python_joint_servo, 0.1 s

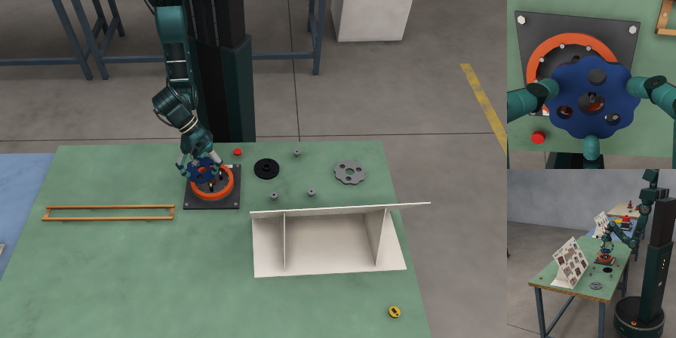R joints -33 7 128 36 -109 138, 315 225 912, 1 0 -100, 9 -100 0, 76, tips 0 -44 152, 41 24 153, -41 24 152. Torso joints 683. Base. Camera 898 802 1859, -53 -35 -77, -51 86 -4
arm.servo_j([-0.577, 0.118, 2.240, 0.636, -1.904, 2.414])
arm.gripper.move(0.076)
arm.move_thumb(0.000, -0.044, 0.152)
arm.move_index(0.041, 0.024, 0.153)
arm.move_middle(-0.041, 0.024, 0.152)
torso.move(0.683)
base.move(0.000, 0.000, 0.000)

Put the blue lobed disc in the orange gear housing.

arm.servo_j([-0.633, 0.117, 2.250, 0.660, -1.922, 2.408])
arm.gripper.move(0.061)
arm.move_thumb(0.000, -0.020, 0.145)
arm.move_index(0.007, 0.004, 0.140)
arm.move_middle(-0.007, 0.004, 0.140)
